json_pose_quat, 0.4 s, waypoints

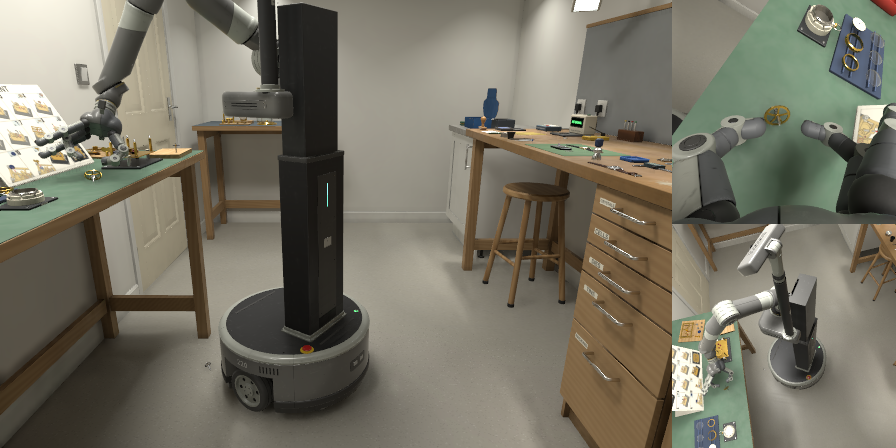R 269 560 934, -41 56 -72, 59 76 25, 43, tips 0 -35 158, 30 125 157, 0 32 160, -30 124 157. Base. Camera -1002 1206 1130, 53 -79 -30, -83 -55 0
{"arm": {"position": [0.269, 0.560, 0.934], "rotation": [0.295, -0.258, -0.892, -0.226], "gripper": 0.043, "thumb": [0.000, -0.035, 0.158], "index": [0.030, 0.125, 0.157], "middle": [0.000, 0.032, 0.160], "ring": [-0.030, 0.124, 0.157]}, "base": [0.000, 0.000, 0.000]}

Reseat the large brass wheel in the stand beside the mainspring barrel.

{"arm": {"position": [0.277, 0.557, 0.922], "rotation": [0.386, -0.130, -0.899, -0.163], "thumb": [0.000, -0.035, 0.159], "index": [0.030, 0.123, 0.158], "ring": [-0.030, 0.124, 0.158]}}
